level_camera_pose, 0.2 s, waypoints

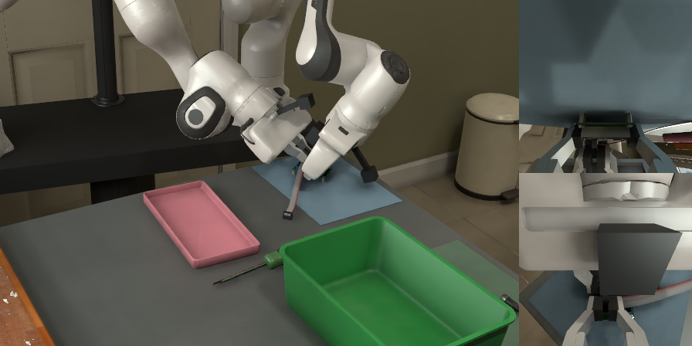R 115 762 1509, 75 57 -34, -42 0 -91, 6. L 138 780 1485, -45 87 21, -41 0 -91, 44. Camera 799, 2 47 88, 100 -3 0
R529690627575557466458500409006 L535695621455587521459500409044

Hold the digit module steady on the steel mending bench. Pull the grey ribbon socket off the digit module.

R529688627575556466458500409000 L534697622455587521459500409034
